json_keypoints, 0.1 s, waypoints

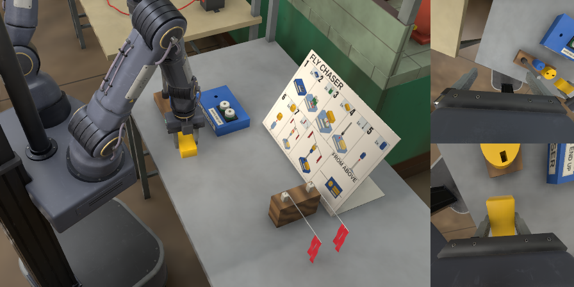R 324 -228 68, 0 0 -100, 88 -47 0, 49. L 462 122 243, 0 0 -100, 0 -100 0, 110. Base. Camera -291 -984 1109, 48 49 -73, 72 -69 1
{"right": {"points": [324.0, -227.1, 188.5, 293.6, -211.4, 68.4, 354.6, -243.9, 68.6]}, "left": {"points": [462.5, 121.8, 363.3, 462.2, 56.9, 243.3, 462.2, 186.9, 243.3]}, "base": [0.0, 0.0, 0.000]}

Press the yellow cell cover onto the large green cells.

{"right": {"points": [348.0, -227.1, 214.2, 321.9, -213.8, 94.1, 374.2, -242.1, 94.3]}, "left": {"points": [462.5, 121.8, 363.0, 462.3, 56.8, 243.0, 462.3, 186.8, 243.0]}, "base": [0.0, 0.1, 0.000]}
